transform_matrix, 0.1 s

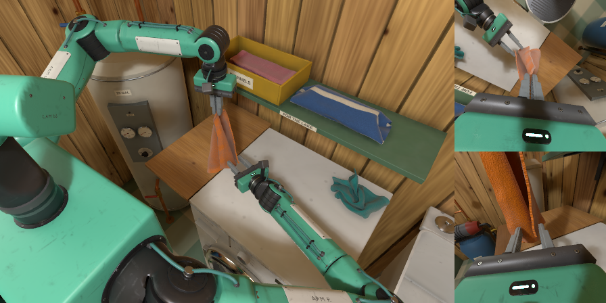R 547 -55 174, 39 91 -14, 92 -40 -1, 36. L 543 7 388, 1 1 -100, -26 97 0, 4. Base. Camera 52 -377 899, 54 39 -75, 56 -83 -3
right matrix: 0.061 0.919 0.391 0.547 0.126 -0.395 0.910 -0.055 0.990 -0.007 -0.140 0.174; gripper: 0.036
left matrix: -0.966 -0.259 0.006 0.543 -0.259 0.966 0.006 0.007 -0.007 0.004 -1.000 0.388; gripper: 0.004
base: 0.000 0.000 0.000

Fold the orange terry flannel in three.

right matrix: 0.061 0.918 0.391 0.547 0.126 -0.396 0.910 -0.055 0.990 -0.007 -0.140 0.173
left matrix: -0.965 -0.261 0.006 0.543 -0.261 0.965 0.006 0.007 -0.008 0.005 -1.000 0.388
